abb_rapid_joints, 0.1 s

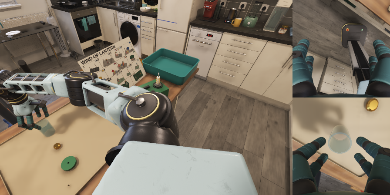R joints 72 38 -65 43 -109 89 83, 600 -398 107, -1 1 -100, -16 99 1, 55, tips 19 -35 131, 19 35 131, -19 35 132, -19 -35 132. L joints 125 68 -94 129 -61 104 -26, 329 227 344, 0 0 -100, 0 -100 0, 112, tips 19 66 131, 19 -66 131, -19 -66 131, -19 66 131. Torso joints 798. Base. Head -83 44. Camera 64 -82 622, 9 -71 -69, -99 -12 0
T_ROB_R: MoveAbsJ [71.7,38.1,-64.6,43.3,-109.3,88.9,83.0], vmax, fine, tool0;
T_ROB_R: g_MoveTo 54.6;
T_ROB_R: Set_thumb [18.5,-35.5,130.9];
T_ROB_R: Set_index [18.6,35.3,131.4];
T_ROB_R: Set_middle [-18.6,35.2,131.5];
T_ROB_R: Set_ring [-18.6,-35.5,131.5];
T_ROB_L: MoveAbsJ [125.4,68.1,-93.5,129.2,-60.8,103.9,-25.6], vmax, fine, tool0;
T_ROB_L: g_MoveTo 111.7;
T_ROB_L: Set_thumb [18.6,66.1,131.0];
T_ROB_L: Set_index [18.6,-66.1,131.0];
T_ROB_L: Set_middle [-18.6,-66.1,131.0];
T_ROB_L: Set_ring [-18.6,66.1,131.0];
Set_torso [797.5];
Set_base [0.0,0.0,0.0];
Set_head [-83.1,43.9];

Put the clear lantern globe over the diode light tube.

T_ROB_R: MoveAbsJ [71.4,37.9,-64.8,43.2,-109.6,88.1,83.1], vmax, fine, tool0;
T_ROB_R: g_MoveTo 55.0;
T_ROB_R: Set_thumb [18.5,-35.9,131.4];
T_ROB_R: Set_index [18.6,35.6,131.4];
T_ROB_R: Set_middle [-18.6,35.5,131.6];
T_ROB_R: Set_ring [-18.6,-35.8,131.6];
T_ROB_L: MoveAbsJ [125.4,68.0,-93.5,129.1,-60.9,103.8,-25.7], vmax, fine, tool0;
Set_head [-82.9,43.9];
